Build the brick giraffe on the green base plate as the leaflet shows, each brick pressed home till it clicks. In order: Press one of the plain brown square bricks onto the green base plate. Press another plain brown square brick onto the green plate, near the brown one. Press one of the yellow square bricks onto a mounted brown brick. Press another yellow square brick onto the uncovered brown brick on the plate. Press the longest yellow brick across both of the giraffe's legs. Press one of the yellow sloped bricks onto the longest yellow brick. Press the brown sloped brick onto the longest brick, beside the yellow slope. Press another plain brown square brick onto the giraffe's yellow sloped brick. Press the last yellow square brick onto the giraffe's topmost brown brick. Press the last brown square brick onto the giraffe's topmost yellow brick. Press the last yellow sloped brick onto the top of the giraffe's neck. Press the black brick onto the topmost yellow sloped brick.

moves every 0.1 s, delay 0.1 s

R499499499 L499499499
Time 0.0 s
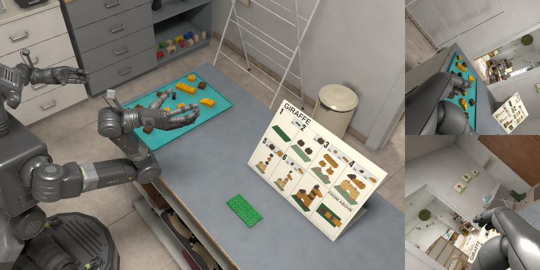C548 R489688455572494569568489428096t515488623i521606624m504606625r487607622l472604602e452770454 L377741542582494443444476421096t515512623i521394624m504394625r487393622l472396602e262788547

Lm500502500
Li498500500m500519499r500511501l500502501
L500499499i496500500m500544485r500542494l502524507
Li495500500m502554462r502563467l506554496
Lm502540457r503549448l507560468
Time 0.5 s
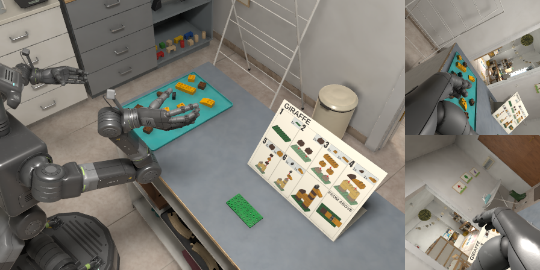C548 R489688455572494569568489428096t515488623i521606624m504606625r487607622l472604602e452770454 L377741542582494443444475421085t515512623i518395624m504429616r487425619l473412608e262788547

Li498500500m502516470l505537455
Ll501510466
Lm500501494l500500486
Lm500500496r500500498l500498495
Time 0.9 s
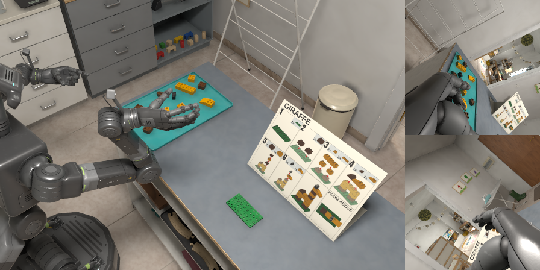C548 R489688455572494569568489428096t515488623i521606624m504606625r487607622l472604602e452770454 L377741542582494443444475421072t515512623i515395624m506456578r490460571l479462564e262788547

Lm500500497r500500496l500499497
L502499500
L505500501
L509500502501501501500
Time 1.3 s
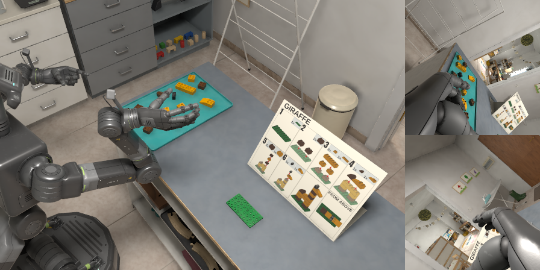C548 R489688455572494569568489428096t515488623i521606624m504606625r487607622l472604602e452770454 L377741542582494443444476421072t515512623i515394624m506456575r490460567l478461560e264788547

L513501502501502502500
L518502503501502503500
L522503502502502504500e522496514
L526503501503503504500e525492516
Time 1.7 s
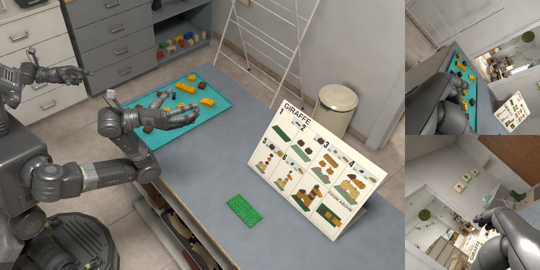C548 R489688455572494569568489428096t515488623i521606624m504606625r487607622l472604602e452770454 L384742543581497441442475422072t515512623i515394624m506456575r490460567l478461560e271787552

L529504500504503505500e528490518
L532505499505503507500e531488518
L535505498506504508500e534483519
L536506496508504509500e534478519
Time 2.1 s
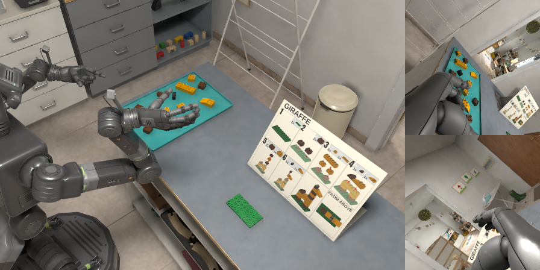C548 R489688455572494569568489428096t515488623i521606624m504606625r487607622l472604602e452769454 L396744543578507437441474424072t515512623i515394624m506456575r490460567l478461560e284782559

L536508495510503510500e534475519
L535508495512502510500e534472517
L533508497514502511500e533468515
L531509499515501512500e531465513
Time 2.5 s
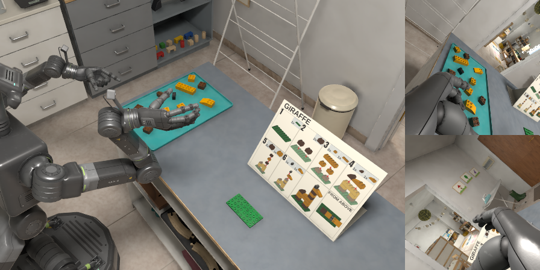C548 R489688455572494569568489428096t515488623i521606624m504606625r487607622l472604602e453769454 L411749542572527436440477423072t515512623i515394624m506456575r490460567l478461560e298771567

L528508502515500511500e528463511
R499499499 L524507505516499511500e525463508
L520506508516498510500e522463506
L516504510515497509500e519465503
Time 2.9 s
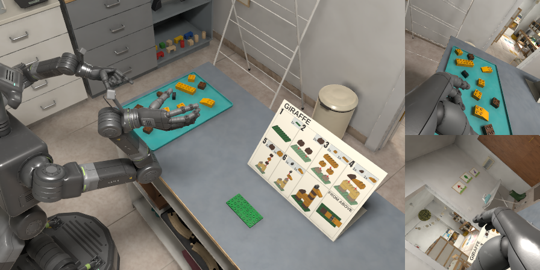C548 R489688455572494569568489427096t515488623i521606624m504606625r487607622l472604602e453769454 L423754544566552445443485419072t515512623i515394624m506456575r490460567l478461560e308755570

L513503512514497508500e516469501
L510500512513497507500e513472500
L507500512511497506500e510477500
L504499510509497504500e508482499
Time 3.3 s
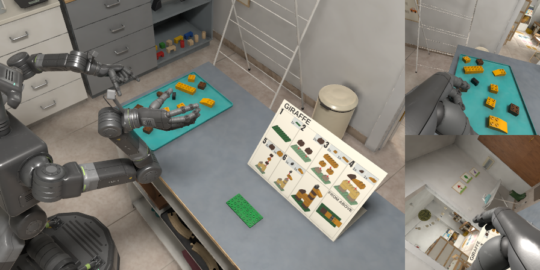C548 R489688455572494569568489428096t515488623i521606624m504606625r487607622l472604602e452770454 L428756549561568459448495415072t515512623i515394624m506456575r490460567l478461560e313744571

L502498508506498503500e505487499
L500497503503499502500
hold
L499499500
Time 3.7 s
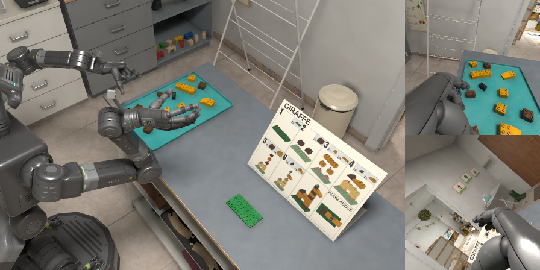C548 R489688455572494569568489428096t515488623i521606624m504606625r487607622l472604602e452770454 L429756552559573466450500414072t515512623i515394624m506456575r490460567l478461560e315740570

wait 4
L499498499
L498498499
hold
hold
